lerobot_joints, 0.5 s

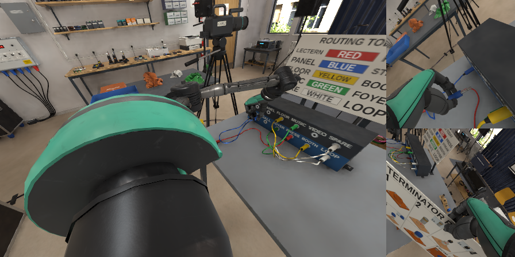R joints 137 45 -123 54 -42 80 141, 582 -330 372, -6 0 -100, 71 70 -4, 0, tips 16 40 125, 22 52 126, 4 51 123, -12 49 122, -27 49 108. L joints 72 64 -64 88 52 -107 114, 508 463 106, 6 -11 -99, 14 -98 12, 9, tips 14 -33 125, 24 -57 126, 7 -58 125, -10 -43 56, -22 -42 51. Torso joints 274. Base. Head 69 37. Camera 72 81 479, 23 74 -63, 93 -36 -9
{"right_j1.pos": 137.1, "right_j2.pos": 44.6, "right_j3.pos": -123.1, "right_j4.pos": 53.8, "right_j5.pos": -42.4, "right_j6.pos": 80.1, "right_j7.pos": 141.5, "right_grip.pos": 0, "right_thumb_x.pos": 15.9, "right_thumb_y.pos": 40.0, "right_thumb_z.pos": 124.7, "right_index_x.pos": 21.7, "right_index_y.pos": 52.5, "right_index_z.pos": 126.1, "right_middle_x.pos": 4.0, "right_middle_y.pos": 50.8, "right_middle_z.pos": 123.2, "right_ring_x.pos": -12.1, "right_ring_y.pos": 48.7, "right_ring_z.pos": 122.0, "right_little_x.pos": -27.2, "right_little_y.pos": 49.5, "right_little_z.pos": 108.3, "left_j1.pos": 72.4, "left_j2.pos": 64.1, "left_j3.pos": -63.5, "left_j4.pos": 88.3, "left_j5.pos": 51.6, "left_j6.pos": -107.2, "left_j7.pos": 114.5, "left_grip.pos": 10, "left_thumb_x.pos": 14.2, "left_thumb_y.pos": -33.3, "left_thumb_z.pos": 124.8, "left_index_x.pos": 23.7, "left_index_y.pos": -56.9, "left_index_z.pos": 126.1, "left_middle_x.pos": 6.9, "left_middle_y.pos": -58.0, "left_middle_z.pos": 125.4, "left_ring_x.pos": -10.1, "left_ring_y.pos": -43.2, "left_ring_z.pos": 55.8, "left_little_x.pos": -21.8, "left_little_y.pos": -41.6, "left_little_z.pos": 51.2, "t1.pos": 273.9, "forward.pos": 0.0, "left.pos": 0.0, "turn_left.pos": 0.0, "pan.pos": 69.0, "tilt.pos": 37.3}

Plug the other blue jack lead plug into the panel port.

{"right_j1.pos": 137.3, "right_j2.pos": 44.7, "right_j3.pos": -123.1, "right_j4.pos": 53.9, "right_j5.pos": -42.4, "right_j6.pos": 80.2, "right_j7.pos": 141.6, "right_grip.pos": 0, "right_thumb_x.pos": 16.1, "right_thumb_y.pos": 73.0, "right_thumb_z.pos": 107.8, "right_index_x.pos": 18.3, "right_index_y.pos": 27.5, "right_index_z.pos": 113.1, "right_middle_x.pos": 4.8, "right_middle_y.pos": 41.8, "right_middle_z.pos": 118.2, "right_ring_x.pos": -11.5, "right_ring_y.pos": 45.2, "right_ring_z.pos": 120.4, "right_little_x.pos": -27.3, "right_little_y.pos": 49.4, "right_little_z.pos": 108.3, "left_j1.pos": 74.7, "left_j2.pos": 58.0, "left_j3.pos": -63.7, "left_j4.pos": 78.3, "left_j5.pos": 48.8, "left_j6.pos": -106.6, "left_j7.pos": 111.5, "left_grip.pos": 0, "left_thumb_x.pos": 17.3, "left_thumb_y.pos": -55.9, "left_thumb_z.pos": 116.4, "left_index_x.pos": 21.3, "left_index_y.pos": -45.0, "left_index_z.pos": 121.7, "left_middle_x.pos": 5.9, "left_middle_y.pos": -48.0, "left_middle_z.pos": 120.5, "left_ring_x.pos": -10.2, "left_ring_y.pos": -43.5, "left_ring_z.pos": 55.5, "left_little_x.pos": -21.2, "left_little_y.pos": -40.9, "left_little_z.pos": 52.0, "t1.pos": 274.0, "forward.pos": -0.1, "left.pos": -0.1, "turn_left.pos": 0.0, "pan.pos": 68.9, "tilt.pos": 37.3}
